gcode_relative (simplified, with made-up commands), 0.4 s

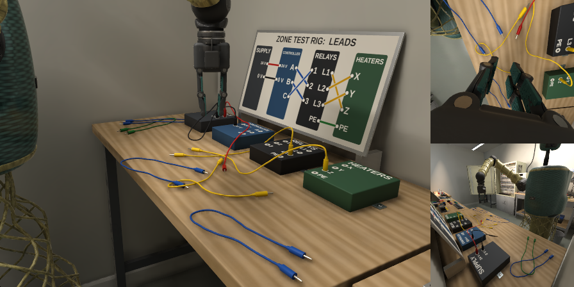R 569 -353 1048, -1 -4 -100, 91 -41 1, 28. Base. Camera 195 -1133 1230, 42 86 -30, 90 -44 0

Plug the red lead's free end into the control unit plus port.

G91 G1 X24.3 Y25.3 Z-3.6 A4.7 B-1.8 C-24.6 S27.9
